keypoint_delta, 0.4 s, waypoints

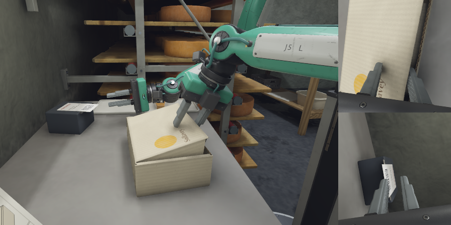R -191 232 715, -96 9 -27, -10 -99 1, 20. L 45 223 502, -40 91 15, 91 36 23, 40. Base. Camera 337, 0 36 93, 100 -1 0

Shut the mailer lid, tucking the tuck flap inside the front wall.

R501499500500501501500501501 L494502500580506520513522503 B500500500
